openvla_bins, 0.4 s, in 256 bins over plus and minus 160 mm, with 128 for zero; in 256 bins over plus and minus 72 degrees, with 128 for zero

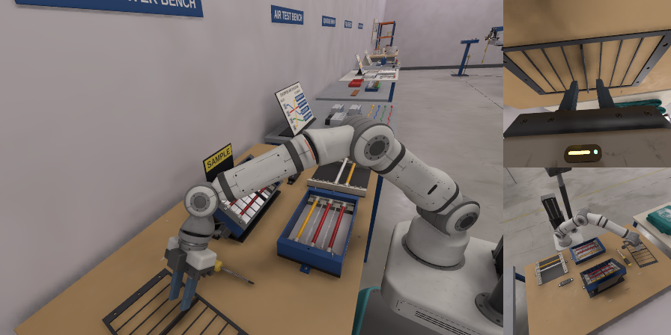R -156 285 510, -24 97 2, 79 21 -58, 30. Base. Camera 532, -8 -88 -46

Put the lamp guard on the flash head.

116 164 127 128 128 128 70 128 128 128
